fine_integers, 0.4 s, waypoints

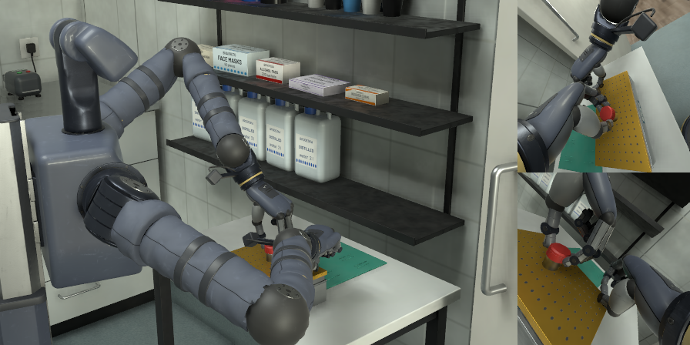R 508 -86 879, 36 34 -87, 63 60 50, 0, tips 18 40 105, 20 52 107, 7 44 68, -10 41 61, -21 40 55. L 425 -22 907, 1 0 -100, -57 82 0, 23, tips 15 -28 124, 24 -67 125, 6 -64 125, -10 -41 57, -22 -41 52. Camera -145 -1388 1589, 35 88 -33, 93 -37 -2
50773,-8634,87853,11274,26174,6931,0,1750,4001,10508,1981,5163,10733,678,4362,6835,-972,4084,6109,-2106,4008,5469,42525,-2150,90660,-9421,29874,-6,2276,1542,-2760,12417,2412,-6657,12520,582,-6416,12544,-1026,-4139,5680,-2169,-4123,5177

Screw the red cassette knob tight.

50759,-8656,87632,11281,26166,6955,0,1768,3936,10477,2019,5011,10675,668,4357,6879,-984,4098,6105,-2067,4008,5449,42499,-2206,90654,-3875,31180,21,807,1698,-4414,12010,2265,-5721,12292,628,-5579,12228,-1016,-4232,5585,-2148,-4171,5122
